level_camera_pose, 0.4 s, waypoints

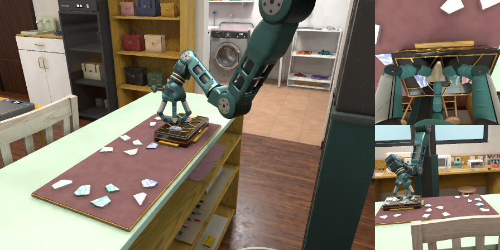R -51 439 1057, 0 100 1, 84 0 54, 25, tips 0 -22 136, 17 10 136, -18 10 137. Base. Camera 506, 0 40 92, 100 0 0
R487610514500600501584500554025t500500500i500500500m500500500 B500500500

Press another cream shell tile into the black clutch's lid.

R487613514500600501584500554022t500501499i499499499m501499499
